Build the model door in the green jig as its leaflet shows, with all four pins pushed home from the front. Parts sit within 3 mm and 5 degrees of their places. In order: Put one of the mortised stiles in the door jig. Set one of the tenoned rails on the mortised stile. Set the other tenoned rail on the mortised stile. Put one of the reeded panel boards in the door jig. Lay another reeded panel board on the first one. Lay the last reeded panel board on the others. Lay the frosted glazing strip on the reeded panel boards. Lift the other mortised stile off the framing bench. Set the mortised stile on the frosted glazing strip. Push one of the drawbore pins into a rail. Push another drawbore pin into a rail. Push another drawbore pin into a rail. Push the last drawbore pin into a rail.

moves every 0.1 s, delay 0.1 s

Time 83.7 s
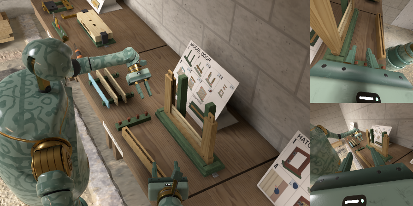C541 R509727445494515599600500506054e452753370 L490794605538556427411500453030e402763620

L462509554511500507500
L459510554516500509500
L457512553520500512500
L456513554523500513500
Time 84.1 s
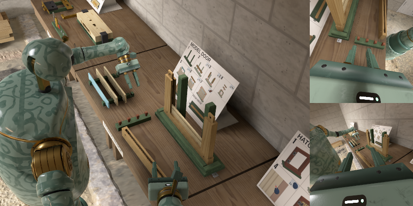C541 R509727445494515599600500506054e452753370 L474798628533571438412500453030e395754625

L455513555525500514500e484477507
L458513553523500513500
L462513548519500511500
L471512538514500508500
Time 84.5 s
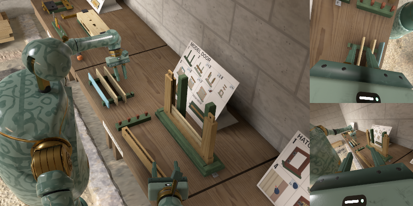C541 R509727445494515599600500506054e452753370 L456804650518592465412499453030e388744628

L481511524508500505500
L490509513
L496506506502500501500
hold
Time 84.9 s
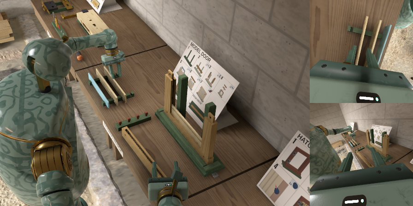C541 R509727445494515599600500506054e452753370 L450808659513596473412499453030e387743628

L499501500
hold
hold
hold
L499507500
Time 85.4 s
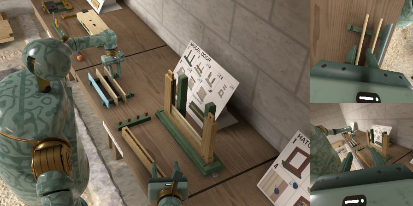C541 R509727445494515599600500506054e452753370 L449808659513596475411499453030e387743628

L499515500
L500523500
L500527501
L500526500
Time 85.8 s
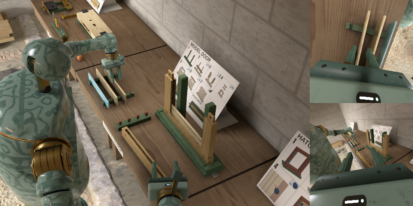C541 R509727445494515599600500506054e452753370 L449815659512596474411499453030e388747627

L500522500
L500516500
L499511500500500500470
L499506500
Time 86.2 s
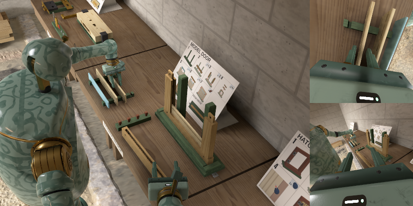C541 R509727445494515599600500506054e452753370 L449824659512596474411499454028e392753625

L500502500
hold
hold
L499500500
L499498500
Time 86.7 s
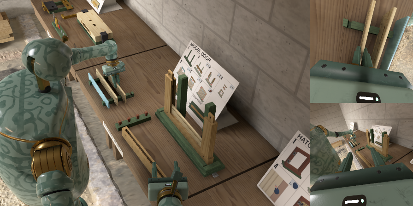C541 R509727445494515599600500506054e452753370 L449824659513596474411499454007e392754625

L499491500
L500482500
L500474499
L501467498
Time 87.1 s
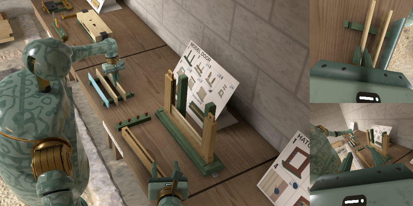C541 R509727445494515599600500506054e452753370 L449820659512596474411499454007e391752626

L507457493
L513449485
L521446476
L527448469
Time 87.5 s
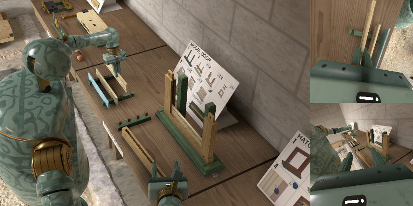C541 R509727445494515599600500506054e452753370 L453802655512596475412499453007e387741629

L532451465
L535456462
L537459459
L539463458
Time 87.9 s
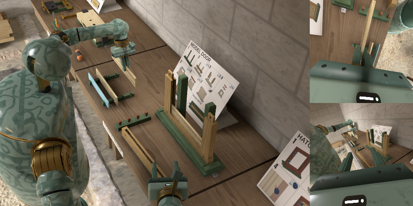C541 R509727445494515599600500506054e452753370 L467782640512596475411499454007e391732631

L540465457
L541467456
L541469456
L541470456
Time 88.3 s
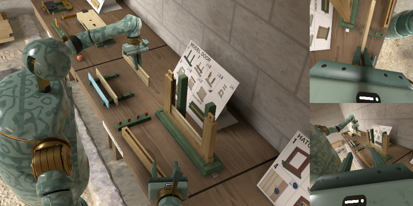C541 R509727445494515599600500506054e452753370 L484768622512596475411499454007e406737630

L542472455
L542473455
L542475454
L543476454
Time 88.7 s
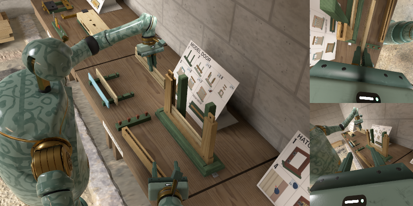C541 R509727445494515599600500506054e452753370 L502756603511596475411499455007e427735625

L543478454e549489472
L543479454500500499500e549488467
L544482453e547486462
L545484453e544485457
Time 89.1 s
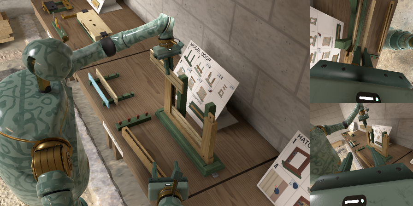C541 R509727445494515599600500506054e452753370 L520747584511596475411499455007e448729614

L545489454e541488451
L543496457
L535506466
L525515478
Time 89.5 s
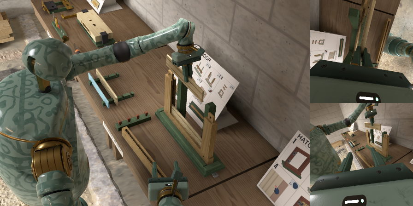C541 R509727445494515599600500506054e452753370 L538744565511596475411498455007e466723594

L513521490
L505524498
L501521501
L500516501
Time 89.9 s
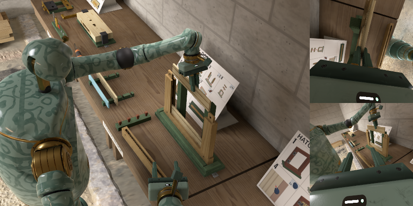C541 R509727445494515599600500506054e452753370 L543752561512596475411499455007e470725586

L499510500
L499506501
hold
hold
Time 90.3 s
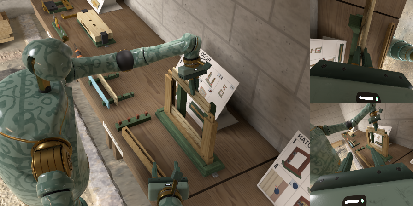C541 R509727445494515599600500506054e452753370 L543756561512596475411499455007e469729586

hold
L499502500
L499505501
L499507501
L500507501
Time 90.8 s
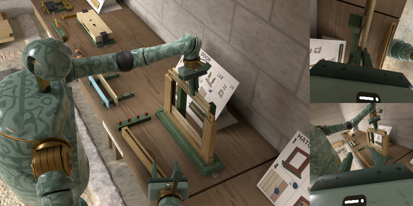C541 R509727445494515599600500506054e452753370 L543757561512596475411499455007e469730586

L500508500
L499510500
L499519500
L499528500
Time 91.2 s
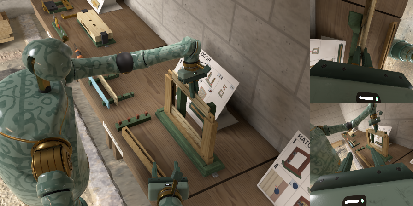C541 R509727445494515599600500506054e452753370 L543761561512596475411499455007e469732587

L500534500
L500536500
L499538500
L499538500
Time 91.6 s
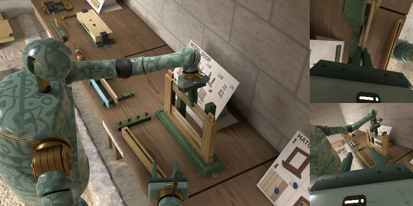C541 R509727445494515599600500506054e452753370 L543774561512596475411499455007e467740586

L500537500
L500533500
L499526500
L499517500
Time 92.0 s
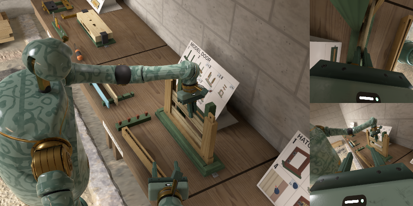C541 R509727445494515599600500506054e452753370 L543790561512596474411499455007e465748585

L499512500
L500509500
hold
L499502500
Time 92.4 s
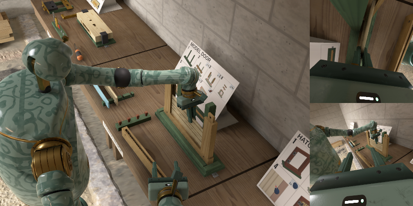C541 R509727445494515599600500506054e452753370 L543796561512596474411499455007e464750584

hold
hold
L500502500500500500523
hold
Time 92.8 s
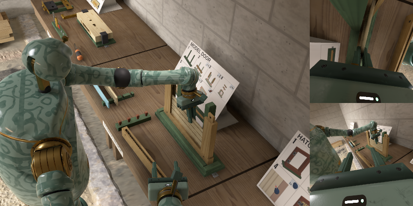C541 R509727445494515599600500506054e452753370 L542796561512596475411500455007e464750584

hold
hold
L499494500
L499486500
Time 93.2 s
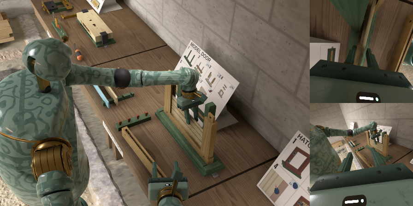C541 R509727445494515599600500506054e452753370 L543797561512596475411499455030e464750584

L498477499
L495471497
L485468492
L470471485
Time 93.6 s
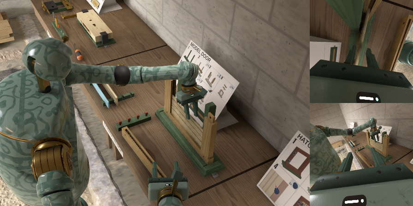C541 R509727445494515599600500506054e452753370 L541787560513596475411500455030e464748586

L459478479
L454486477
L458493481
L467498490
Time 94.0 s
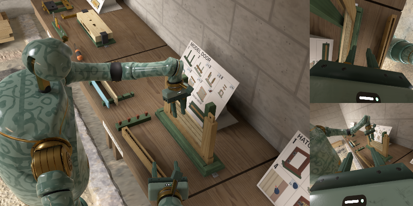C541 R509727445494515599600500506054e452753370 L525778552514596475411501454030e458750596

L471501504498501501500
L469504519495501499500
L465504533491500496500e453517533
L461504542487500494500e439519535
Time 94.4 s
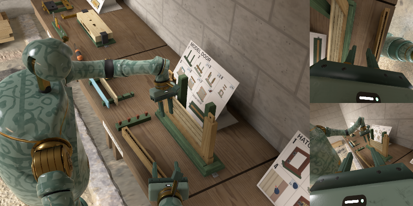C541 R509727445494515599600500506054e452753370 L512779555515594471411500455030e448753605

L460503546485500493500e430516533
L461503547484500493500e428510527
L461503547484500493500e428504521
L462504548486500493500e432498516
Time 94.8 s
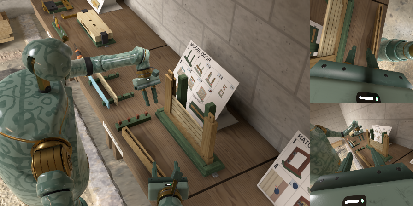C541 R509727445494515599600500506054e452753370 L496780575525584452411500454030e421759618

L462506550489500494500e439493511
L462508551492500496500e448492505
L462510551495500497500e456492502
L462512551e465493500
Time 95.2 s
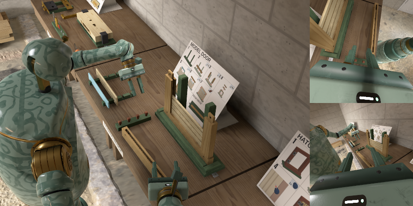C541 R509727445494515599600500506054e452753370 L480783596532574440412500453030e395758623

L462515552502501502500e471493499
L462518553505500504500
L462520553508500505500
L461522553510500506500
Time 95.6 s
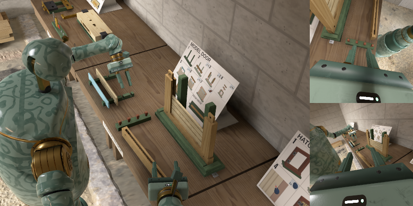C541 R509727445494515599600500506054e452753370 L465789617530576442412500453030e383755623

L461523554511500506500
L462524554512500507500
L464524551512500507500
L466523546510500506500
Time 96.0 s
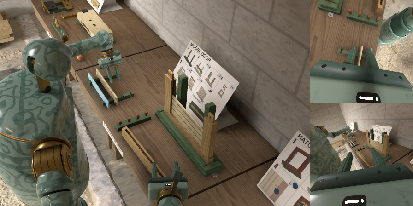C541 R509727445494515599600500506054e452753370 L449799639524586455412499453030e378753623

L472520537508500504500e502506498
L482516524505500503500
L490511513
L495506506
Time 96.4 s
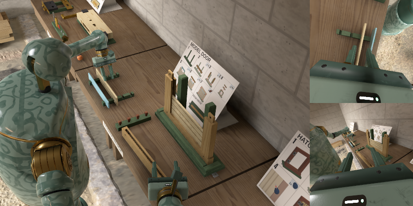C541 R509727445494515599600500506054e452753370 L440806652519591462412499453030e378754622

L498503502
L499502501501500500500
hold
hold
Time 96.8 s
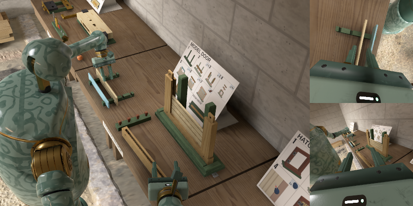C541 R509727445494515599600500506054e452753370 L439808653519591463412499453030e379755622

hold
L500507500
L500515500
L500523500
L500527500
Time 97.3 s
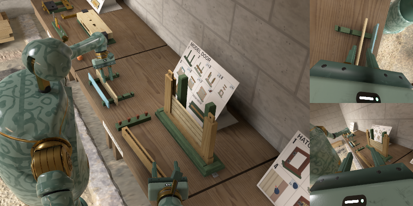C541 R509727445494515599600500506054e452753370 L439811653519591463412499453030e379756621

L500526500
L500522500
L500516500
L500511500501500500470
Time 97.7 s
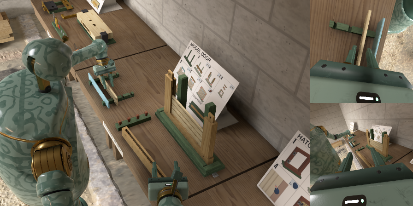C541 R509727445494515599600500506054e452753370 L439821653519591463412499453030e383761619

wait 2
L500500500500500500500
hold
L499499500
L499497500
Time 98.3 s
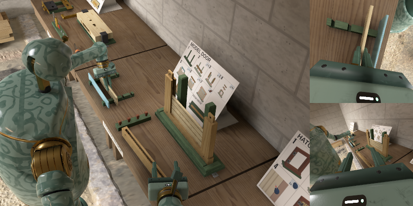C541 R509727445494515599600500506054e452753370 L439824653519591463411499454007e384763618

L500490500
L501483500
L502477498
L505473495
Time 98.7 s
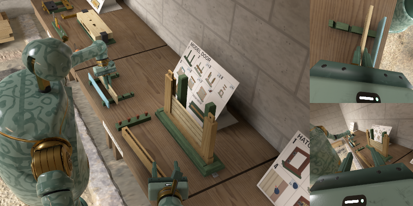C541 R509727445494515599600500506054e452753370 L439821653519591464412500453007e382761619

L515468486e495488505
L525462478e498486507
L532459471
L536458467
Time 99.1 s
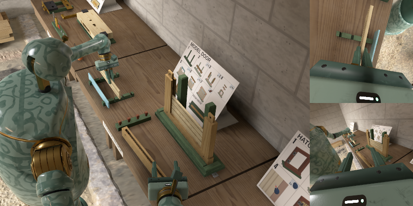C541 R509727445494515599600500506054e452753370 L445808648519591464412500453007e380756622

L538459465
L540460464
L541461464e523474513
L541462464e528480510
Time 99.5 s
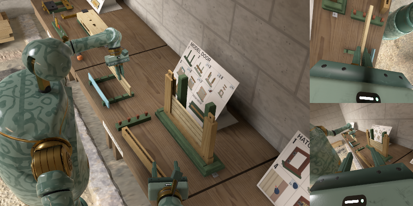C541 R509727445494515599600500506054e452753370 L461791634518591464411499454007e384745627

L540464464e534491506
L540466464e540503501
L543467463
L544468462
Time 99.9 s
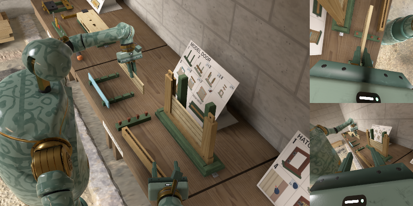C541 R509727445494515599600500506054e452753370 L478776618518591463411499454007e398741630

L544470461
L544470460
L545472460
L545474459
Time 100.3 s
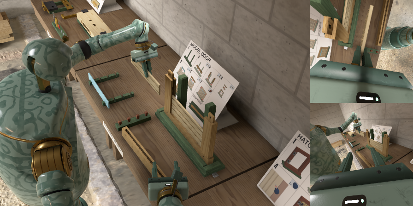C541 R509727445494515599600500506054e452753370 L496764602518591463411499455007e420742626

L546476459
L546477459e553489471
L546480459e550489466
L547482458
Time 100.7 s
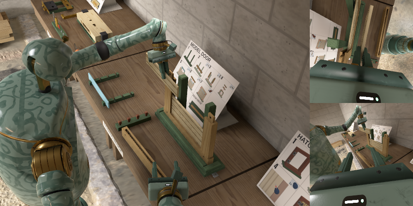C541 R509727445494515599600500506054e452753370 L515753585517592464411499455007e443737616

L547486459
L546490460
L539497466
L529503475
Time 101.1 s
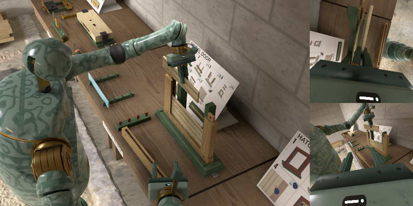C541 R509727445494515599600500506054e452753370 L535747567517592464411499455007e462730599

L517512487
L507517495
L501519500
L500516501
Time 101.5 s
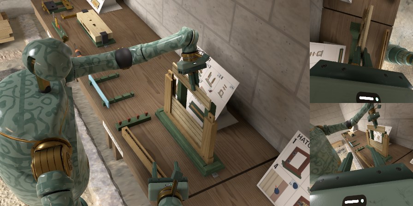C541 R509727445494515599600500506054e452753370 L543751560518592464411500455007e468729590

L500510501
L499506500
hold
hold
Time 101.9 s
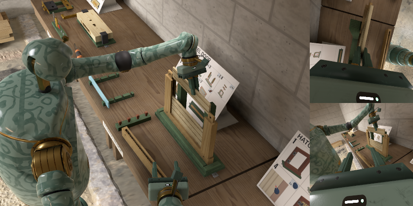C541 R509727445494515599600500506054e452753370 L543756560518591464411500455007e467732590

hold
L499502500
L499505500
L499507500
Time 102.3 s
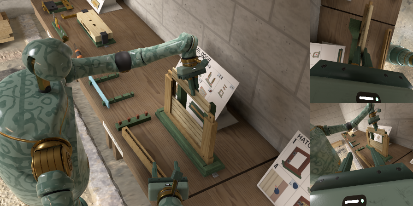C541 R509727445494515599600500506054e452753370 L543757560518591464411500455007e467733590

L499508500
L499509500
L499512500
L499520501
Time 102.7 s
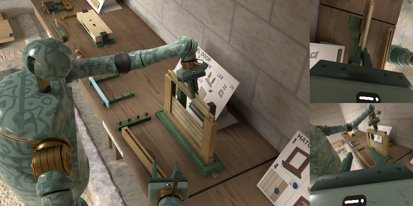C541 R509727445494515599600500506054e452753370 L543760560518591463411500455007e466735590

L500530501
L500535500
L499536499
L499528500
